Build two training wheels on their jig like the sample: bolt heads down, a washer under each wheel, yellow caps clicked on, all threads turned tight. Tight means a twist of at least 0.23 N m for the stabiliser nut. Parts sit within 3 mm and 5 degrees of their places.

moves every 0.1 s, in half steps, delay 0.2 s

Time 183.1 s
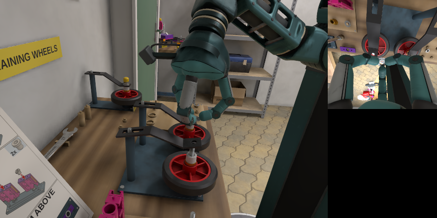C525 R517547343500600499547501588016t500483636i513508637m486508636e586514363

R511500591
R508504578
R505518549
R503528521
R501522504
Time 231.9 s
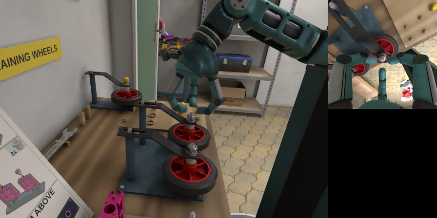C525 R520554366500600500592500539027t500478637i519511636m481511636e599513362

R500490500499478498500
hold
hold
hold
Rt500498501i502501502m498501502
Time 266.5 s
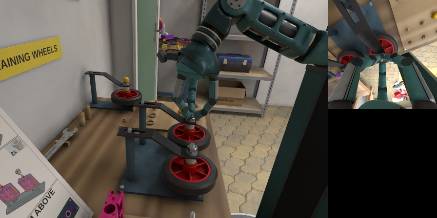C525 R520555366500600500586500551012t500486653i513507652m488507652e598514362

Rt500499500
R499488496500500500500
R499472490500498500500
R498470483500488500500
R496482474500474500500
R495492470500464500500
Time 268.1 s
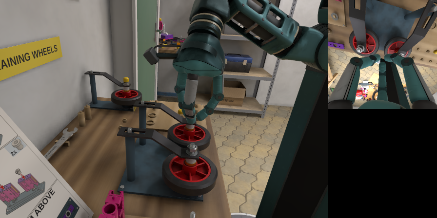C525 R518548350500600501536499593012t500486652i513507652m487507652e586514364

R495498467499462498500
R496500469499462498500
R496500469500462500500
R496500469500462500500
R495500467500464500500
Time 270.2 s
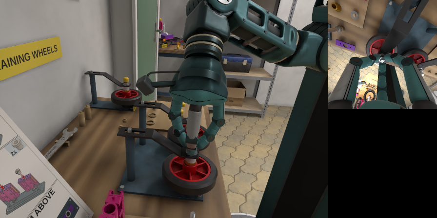C525 R516555334501600501534499594014t500484653i513508653m487508652e583514362

R499492498498534501500m501499501
R500486500500446500500
R498488501500392500500t500502499m502499500
R497496500500378500500t500501500m501500500
R497504500498376501500m500500499
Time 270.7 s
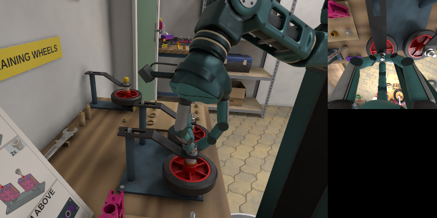C525 R516554334501600501558499582013t500485653i513507652m487507653e589514363

R499510498498382501500
R500512500499456498500t500499500
R500508500500550497500
R501506502502608499500
R501504502501624502500
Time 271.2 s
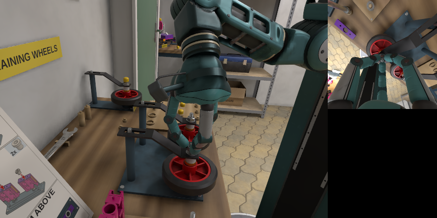C525 R516555334500600500487500599013t500485653i513507652m487507652e576513361

R501502502500626503500
R500500500500620503500t500502499
R497494497498554501500m501499500
R499488498498462501500t500503499
R498488501498400501500
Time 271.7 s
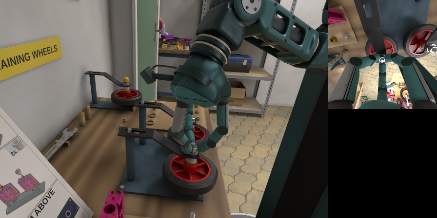C525 R516555334501600501578499563014t500484653i513508653m487508652e590514363

R498492501498380501500t500501500
R497500500500376500500t500499500
R497510500500376500500
R496512498500438500500
R499508498500534500500
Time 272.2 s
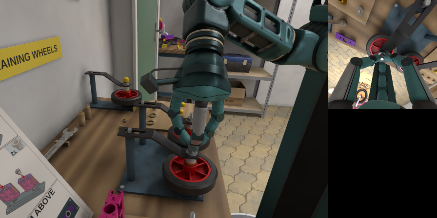C525 R516554334500600501499499600012t500486652i513507652m488507652e581513362

R503506500500602500500t500500501
R504504502500624500500
R501504502500626500500
R499502498498622501500
R497498497500570503500
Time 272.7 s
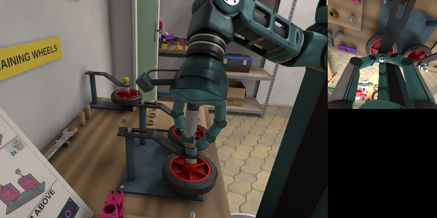C525 R516555334501600501545499589014t500484653i513507653m487507653e585514362

R497490500500480503500t500502499
R498488501501410502500
R498490501498382501500t500502499
R497498500498376501500t500500499
R497508500500376500500t500499500
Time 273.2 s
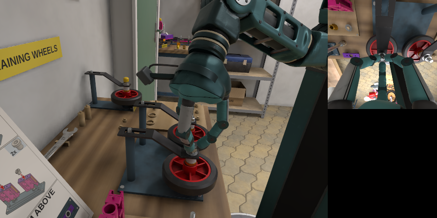C525 R516554334500600501546499589012t500486653i513507652m487507653e588514363

R497512500500420500500t500499500
R499510498499514498500
R501506502500590500500
R504504502500622500500t500501500
R503504500500626500500
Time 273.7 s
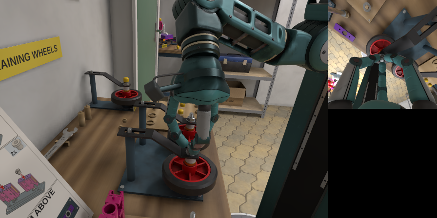C525 R516555334500600500499500600013t500485652i513507652m487507653e577513361

R500504500500624500500
R497498500500586503500
R499492498500500503500t500502500
R499488498500422500500
R497490500500386500500
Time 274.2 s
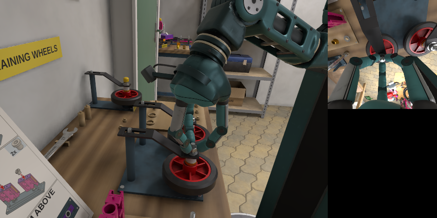C525 R516555334501600500577500564014t500484653i513508653m487508653e590514363

R496496501498378501500
R497506500498376501500t500499500
R497512500498404501500
R499512498500492500500
R501508502502578499500
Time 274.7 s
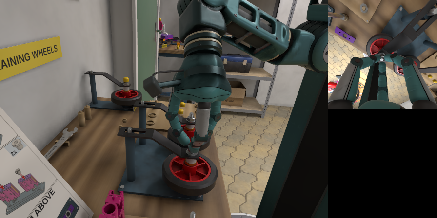C525 R516554334499600500487500599012t500486653i513507652m487507653e579513362

R504506502502620499500
R503504500500626500500
R500502500498624501500t500502499
R497500500500602503500
R499492498500518503500
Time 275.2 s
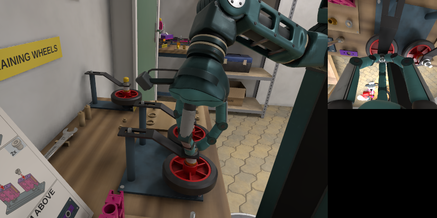C525 R516555334501600500556499583014t500484653i513508653m487508653e586514363

R499486498500434503500
R498488501498390501500
R497496503500378500500
R497506500500376500500
R496512498500392500500
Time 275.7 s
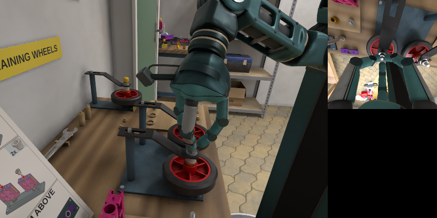C525 R516554334500600500544499590012t500486652i513507652m487507653e586514362

R499512498500474500500
R500508500500564500500t500499501
R504506502500616500500
R503504503500626500500
R500504500500626500500
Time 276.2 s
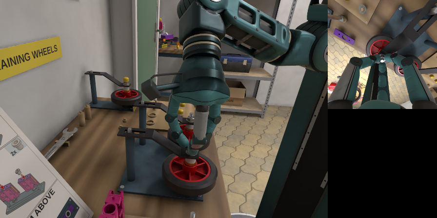C525 R516555334500600501511499599013t500485652i513507652m487508653e579513362

R499502498498612501500
R499494498500536503500
R500488500500448503500t500502499
R497488500500396503500
R497494500498382501500
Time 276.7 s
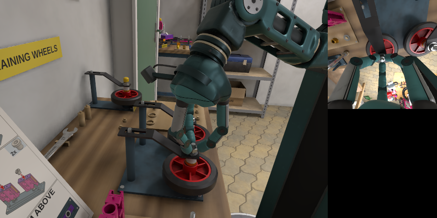C525 R516555334501600500572499570013t500484653i513507653m487507653e590514363

R496496501498416501500
R497498500500462500500
hold
R502500499500500500500
R500500500500498500500
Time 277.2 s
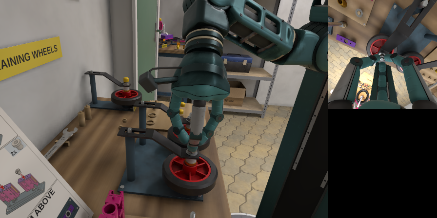C525 R516553334500600500512500599012t500486652i513507652m488507652e581513362

R498506501500462500500
R498514501500420500500
R497514500500464500500
R499508498499550498500
R503506500502610499500t500499500
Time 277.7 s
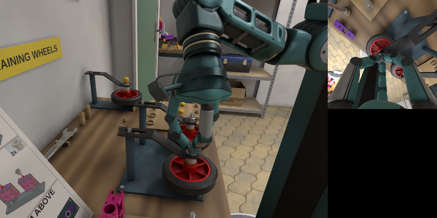C525 R516555334499600500485500599012t500486652i513507652m488507652e577513361

R504504502500626500500
R503502500500626500500
R500502500498620501500t500501500
R497496497500554503500t500502500
R499488498500462503500
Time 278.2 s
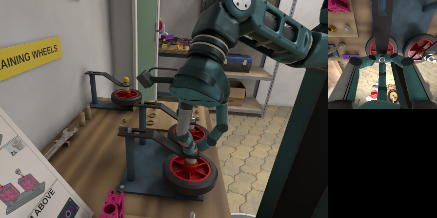C525 R516556334501600500567499575014t500484653i513508653m487508653e588514363

R500488500500400500500
R498492501498380501500
R497500500498376501500
R497510500500378500500
R497512500499438498500
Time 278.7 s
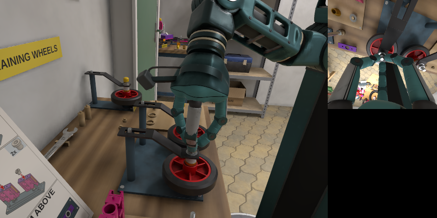C525 R516554334500600500521500598012t500486653i513507652m487507653e584514362

R497510500499532498500
R501508502500600500500
R504504502501624502500
R503502500501626502500
R500502500500624500500t500501499
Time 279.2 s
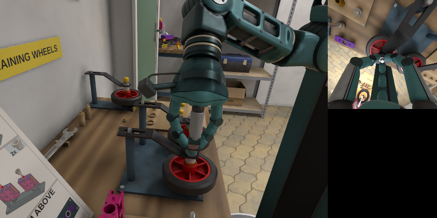C525 R516556334500600500524500597014t500485653i513508653m487508653e581513362

R497496497498570501500
R499490498500482503500
R498488501500412503500t500502499
R498492501498382501500
R497498500498376501500t500500501
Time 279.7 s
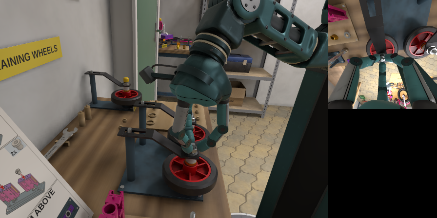C525 R516555334501600501564499577013t500485652i513507653m487507653e590514363

R497508500500376500500
R497512500500420500500
R497510500500514500500
R501506502502590499500t500500499
R504504502500622500500
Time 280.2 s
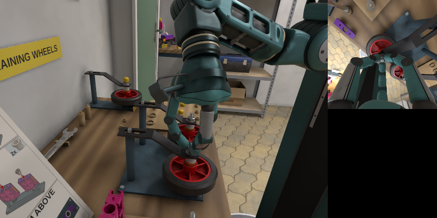C525 R516555334499600500482500598013t500485653i513507652m487507652e576513361

R503504500500626500500
R500502500498624501500t500502499
R496498498500586503500
R499490498500500503500t500503499
R500486500500422500500
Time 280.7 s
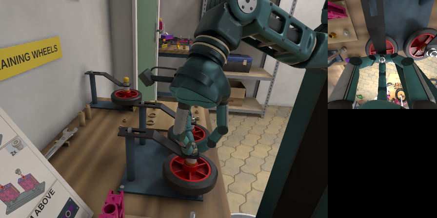C525 R516556334501600500574499567014t500484653i513508653m487508653e589514363

R498490501498386501500
R497498500498378501500t500500501
R497508500500376500500t500499501
R497512500500404500500
R497510500500494500500
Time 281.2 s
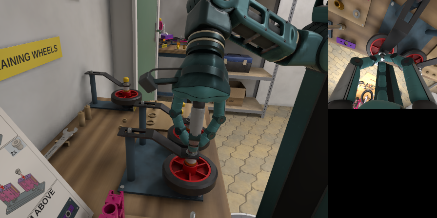C525 R516554334500600500508500600012t500486652i513507652m487507653e582514362

R500508500500578500500
R503506500500618500500
R503504500500626500500
R500502500500626500500t500501499
R497500500500602503500
